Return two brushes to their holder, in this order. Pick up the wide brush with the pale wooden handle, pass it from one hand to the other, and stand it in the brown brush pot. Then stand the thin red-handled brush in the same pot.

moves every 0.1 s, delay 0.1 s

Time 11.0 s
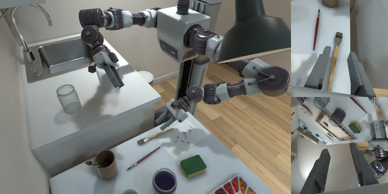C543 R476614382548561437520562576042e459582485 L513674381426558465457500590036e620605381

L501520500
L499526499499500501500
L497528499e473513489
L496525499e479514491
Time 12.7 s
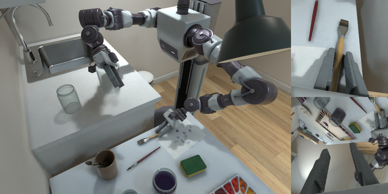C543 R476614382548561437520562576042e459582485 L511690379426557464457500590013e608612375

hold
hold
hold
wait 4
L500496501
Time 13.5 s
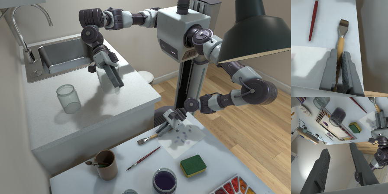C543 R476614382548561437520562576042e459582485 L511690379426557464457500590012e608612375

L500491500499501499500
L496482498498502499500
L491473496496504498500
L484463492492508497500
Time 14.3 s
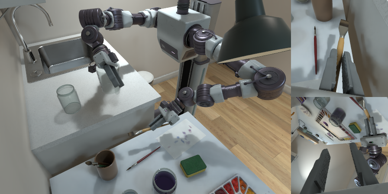C543 R476614382548561437520562576042e459582485 L501667373424556467472519594012e613604377

L478448495485513493500
L481447500485513493500
L484446503485513493500
L487445506484513493500
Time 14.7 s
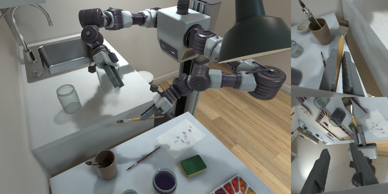C543 R476614382548561437520562576042e459582485 L492646371423555469492540591012e608601375

L490447508484513493500e475482492
L493452510486511493500e477481493
L495459509489509494500e480481495
L496470508492507496500
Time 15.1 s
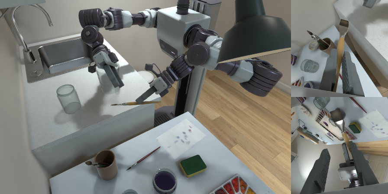C543 R476614382548561437520562576042e459582485 L488625374422556471511558581012e599594372

L498481505495505498500
L500492503497502499500
L500497502
hold
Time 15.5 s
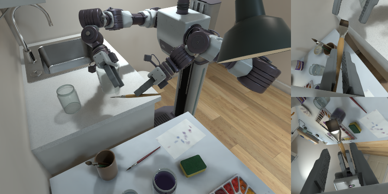C543 R476614382548561437520562576042e459582485 L487619375422556471517563576012e595590371

hold
hold
R502502500
R504506497500499501500
R506511491
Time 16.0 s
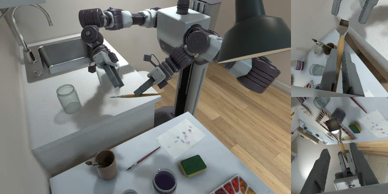C543 R476614382548561437520562576042e459582485 L487619375422556471517563576012e595590371

R508515487500499501500
R510517486500499501500e522502482
R510515488500499501500e518503485
R507510492e512502491
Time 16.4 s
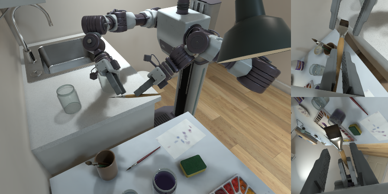C543 R478620376549562438517562576042e466582479 L487619375422556471517563576012e595590371

R505506496e508502494
R502502500e504501497
Re502500499
hold
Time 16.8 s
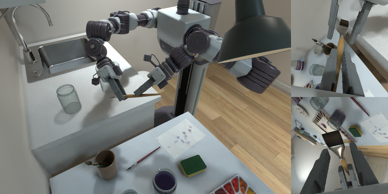C543 R480623373549562439517562576042e468583477 L487619375422556471517563576012e595590371

hold
hold
R501499503500500500460
R501499503500500500460
R502499503500500500460
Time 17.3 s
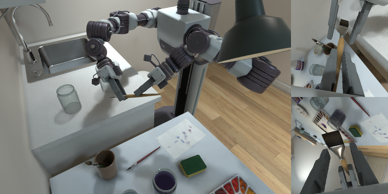C543 R480623373549562439517562576042e468583477 L487619375422556471517563576012e595590371

R502500503500500500464
hold
hold
hold
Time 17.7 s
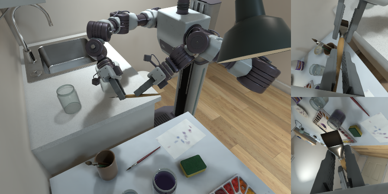C543 R480624373549562439517562577020e468583477 L487619375422556471517563576012e595590371

hold
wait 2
L501499502500500500520
hold
hold
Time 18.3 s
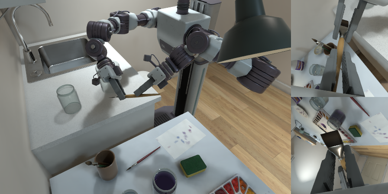C543 R480624373549562439517562577020e468583477 L487619375422556471517563576014e595590371

hold
L500498502
hold
L500497503
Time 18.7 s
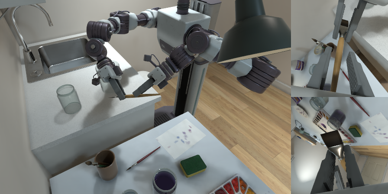C543 R480624373549562439517562577020e468583477 L487619375422556471517562576032e595590371

R501499503 L501495505
R500499503499500501500 L503490508
R499498503499499502500 L504485511501499501500
R497497503498498505500 L505483511502497502500
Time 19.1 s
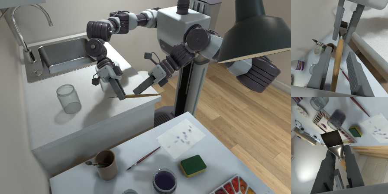C543 R480624373548562438516563576020e468583477 L488616377422556471517562576032e594589371

R495496502496496510500 L506484508504493503500
R492496501495494514500 L507488503507490504500e496488502
R490496500494493516500 L506492496509487505500e500489502
R489495500494493518500 L506496492510485506500e502490502
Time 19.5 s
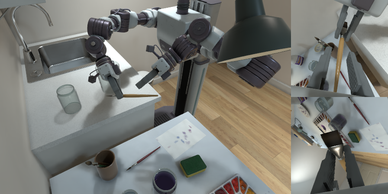C543 R477622373543566438502568574020e468580478 L490611378423555467506557582032e592585371

R489494500493493519500 L507497491510484507500e501491502
R488494500493493519500 L506498491510484507500e501490502
R487494500493493518500 L505500490509485506500e500490502
R487493500494493518500 L502507487509485506500e498493501
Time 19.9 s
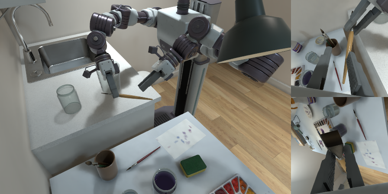C543 R471620371530571436473571565020e468575479 L493611373427553457479542588032e593579372

R488493500494493518500 L498516483509486506500e497499500
R489493499494493518500 L493526479509487506500e495504498
R488493499493493518500 L488536476508488505500e491509496
R487493499493493518500 L485542474507489505540
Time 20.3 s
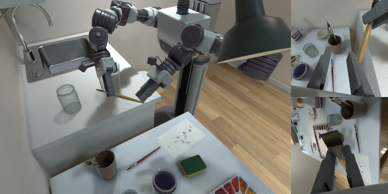C543 R467618370520572433452567557020e468572481 L491618366431553451462530587032e592579372

R487493500493492518500 L483546473507489505540
R488492499493492518500 L483547474507489505540
R489492499494493518500 L482547477507489505540
R489492499494493518500 L481547481507489505540
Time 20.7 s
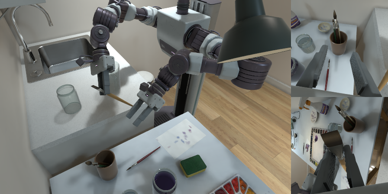C543 R461615369509569428430556545020e466569484 L483637354436555446447518583052e586585370

R488491499493493519500 L479549485507489505540e469515495
R487492499493493519500 L478549489507489505538
R488492499493493518500 L479545491506490505500
R489491499494493517500 L483538493505492504500
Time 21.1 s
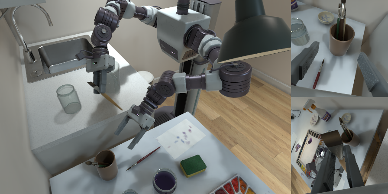C543 R456613368499564423414538533020e464566487 L474657348441556442433506574088e575591368

R490491499494493516500 L488528495504494503500
R493492500495494514500 L492516499503496502500
R496495501496496510500 L496507501
R497496501498498506500
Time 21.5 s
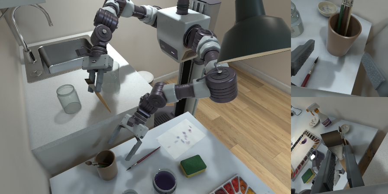C543 R452610367493557418405520522020e462565489 L470668345444557440427500568104e566597368

R498498501499499503500
hold
hold
hold
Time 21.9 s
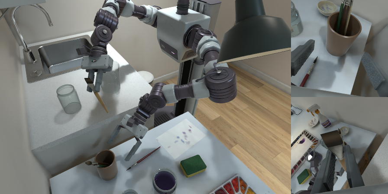C543 R452609367492556417404517521020e462565490 L470668346444557440427500569104e565598368

hold
hold
L501498501
R500498502
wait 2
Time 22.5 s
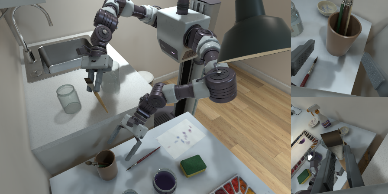C543 R451609367492556417404517521020e462565490 L470668345444557440427500569104e565597368

hold
L498500499
L494502495
L488507488
L482511481
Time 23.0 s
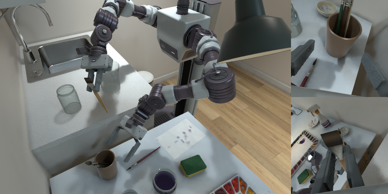C543 R451609367492556417404517521020e462565490 L468669344444557440427500569104e565598368

L479514477
L478513477e476508503
L482510482e478506504
L487506487e483505503
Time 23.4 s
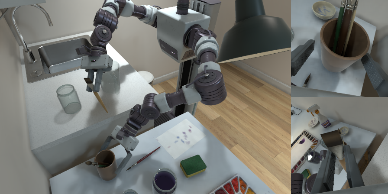C543 R451609367492556417404517521020e462564490 L459675334444557441427500569104e557601369

L493504493e489505502
L497501496
hold
hold
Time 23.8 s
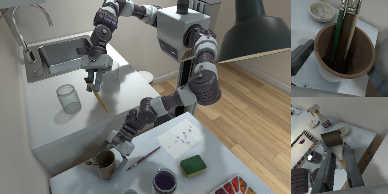C543 R451609367492556417404517521020e462564490 L456677331444557440427500569104e553602370

hold
L500498502500500500462
hold
hold
L500499501
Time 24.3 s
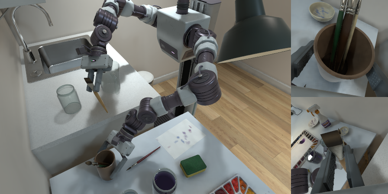C543 R451609367492556417404517521020e462564490 L456677331444557441427500569092e553602370

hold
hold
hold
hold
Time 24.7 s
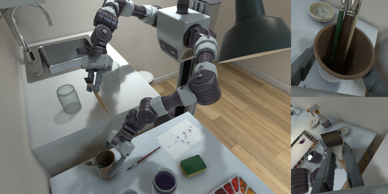C543 R451609367492556417404517521020e462564490 L456677331444557441427500569078e553602370

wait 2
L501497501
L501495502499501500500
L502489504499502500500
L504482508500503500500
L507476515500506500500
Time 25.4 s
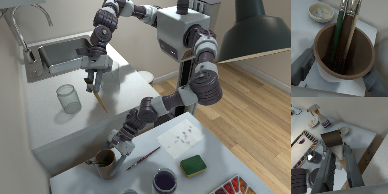C543 R451609367492556417404517521020e462564490 L456675332443557441429500570078e554601370

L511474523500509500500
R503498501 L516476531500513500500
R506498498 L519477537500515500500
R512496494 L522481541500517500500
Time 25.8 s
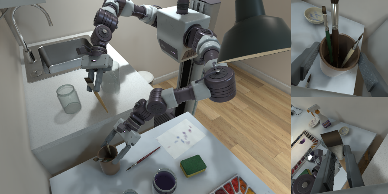C543 R452609367492556417404517521020e462564490 L462665341435557450439500579080e564597368

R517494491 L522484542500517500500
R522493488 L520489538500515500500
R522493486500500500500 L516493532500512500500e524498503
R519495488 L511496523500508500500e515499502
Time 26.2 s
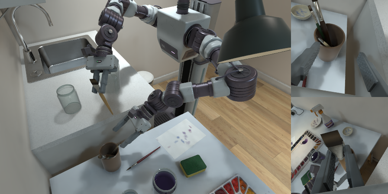C543 R460607361492556417404517521020e469564484 L471659358425557466459501591077e583596368

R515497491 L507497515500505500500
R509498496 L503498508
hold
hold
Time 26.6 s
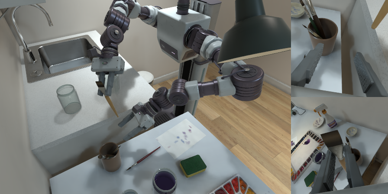C543 R464606358492556417404517521020e473565481 L473659361424557469463500593066e586596369

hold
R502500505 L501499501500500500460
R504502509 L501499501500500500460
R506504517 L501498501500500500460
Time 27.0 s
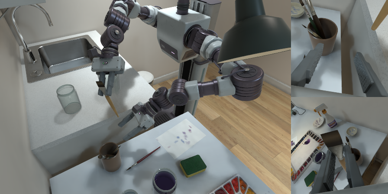C543 R464606358492556417404517521020e472564481 L473659361424557470463500593064e586596369

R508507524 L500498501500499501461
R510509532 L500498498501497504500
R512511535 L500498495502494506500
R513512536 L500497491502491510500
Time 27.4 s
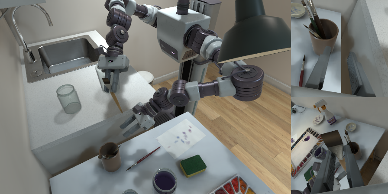C543 R468611370492555417404517521020e463561491 L473658360423554467459497591026e587597369

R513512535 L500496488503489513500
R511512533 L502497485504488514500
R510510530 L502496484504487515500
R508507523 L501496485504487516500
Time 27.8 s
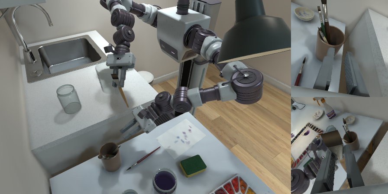C543 R473615382492556417404517521020e458560498 L473658355420544459448485584022e589600369

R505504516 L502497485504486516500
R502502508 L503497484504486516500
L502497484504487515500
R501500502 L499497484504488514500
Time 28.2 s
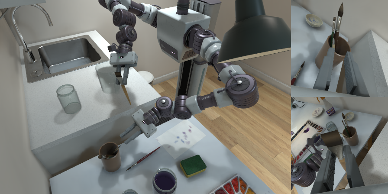C543 R474617387492556417404517521020e456560501 L473657348421529446438468572022e587606369

L496498485503490512500
L493500486502493508500
L490501488501496505500
L490500491e484500498
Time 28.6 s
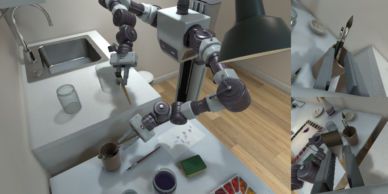C543 R475617387492556417404517521020e456560501 L471657341425521437435456562022e581611369

L492501494
L495500496
L498500499
hold
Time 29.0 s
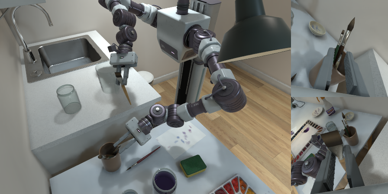C543 R475617387492556417404517521020e456560501 L468658338425520437436455562022e577610368

hold
L500499502500500500478
hold
hold
L501499501
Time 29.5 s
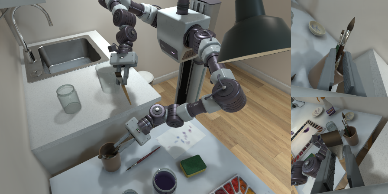C543 R475617387492556417404517521020e456560501 L468658339425520437436455562012e576610368

hold
hold
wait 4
L500498502499500499500
L498497502499501497500
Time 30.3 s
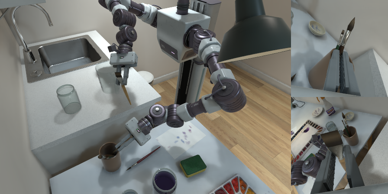C543 R475617387492556417404517521020e456560501 L468658338425520437436455562004e576610368

L495495503498501495500
L492492503498502492500
L487492503498503489500
L484492502498503485500
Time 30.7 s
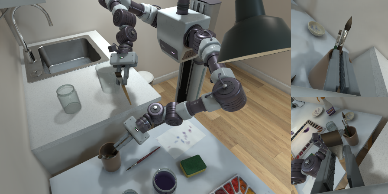C543 R475617387492556417404517521020e456560501 L466657339426524438434461564004e576608368

L481495501499503482500
L480496500501503480500
L481501498504503480500
L483505497506503480500
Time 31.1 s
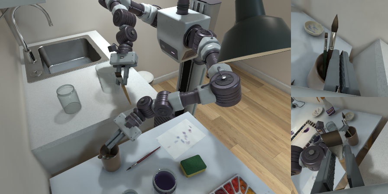C543 R475617387492556417404517521020e456560501 L458654339430539440430477568004e569601368

L485509496507502481500
L487509496507502483500
L492507497505501488500
L496505499503500493500
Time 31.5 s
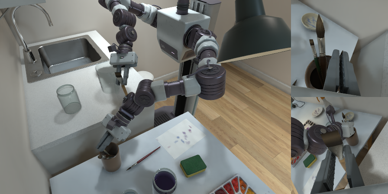C543 R475617387492556417404517521020e456559501 L451658337440561447428490569004e554595370

L499502500502500497500
L501499501501500499510
hold
L500499502
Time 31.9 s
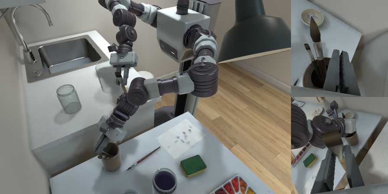C543 R475617387492556417404517521020e456559501 L450659336445566450428492569004e550594371

hold
L500499502
L503497504
L507495507499500500500
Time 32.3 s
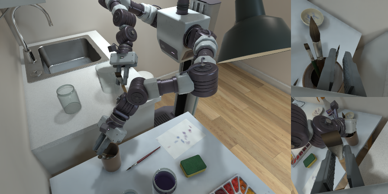C543 R475617387492556417404517521020e456559501 L450659336445566450428492569016e550594371

L513490512e509492499
L519486518499500500540
L525483524498500500540
L530481528498500500540
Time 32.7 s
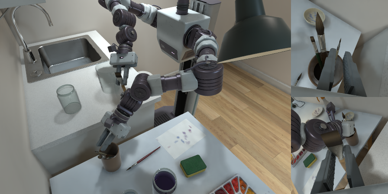C543 R475617387492556417404517520020e456560501 L455656340445566449428493569016e554591370

L532479529497501500540
L532481529497501500540
L528487525497500500540
L522496519497500500540
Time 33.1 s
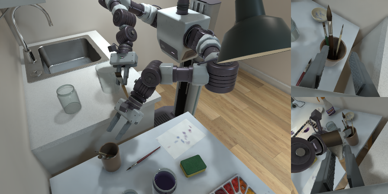C543 R475617387492556417404517520020e456560501 L467649351444563447429495570048e564588369

R500499501 L512509510497500500540
L504521501497500500538
L497530495497500500500e496516498
L495534492497500500500
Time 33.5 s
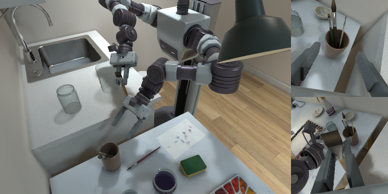C543 R475617387492556417404517521020e456560501 L473653355443561444429498570089e566591368

L493534492497500500500
L494532492497500501500
L495526494498501501500
L497519496
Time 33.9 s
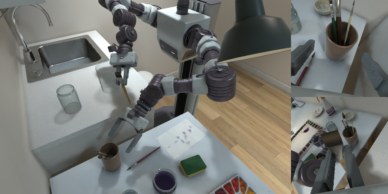C543 R475617387492556417404517521020e456559501 L470665352443559442428500570104e565597368

L498510499499501500500
L499503501
hold
hold
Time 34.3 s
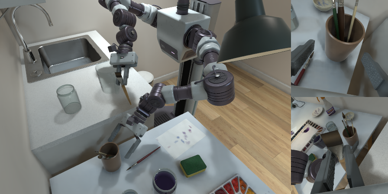C543 R475617387492556417404517521020e456559501 L469671350443558442429501571104e565601368

L500499501
hold
hold
hold
L499499500499500502500
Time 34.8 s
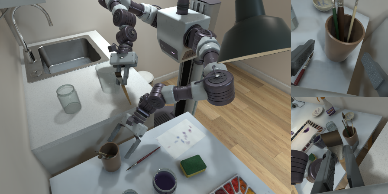C543 R475617387492556417404517521020e456560501 L469671350443558442429501571104e565601368

L497500499497501504500
L494503495494502506500
L490505492491503509500
L488506489489503512500
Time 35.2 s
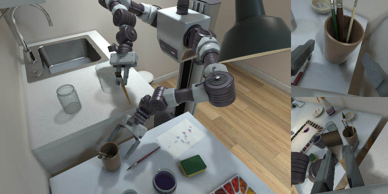C543 R475617387492556417404517521020e456560501 L467672349439553441430500572104e566603368

L487505488488504513500e493526503
L488503487489504512500e490528504
L488503488491503510500e489528505
L488502490494502507500e489521505
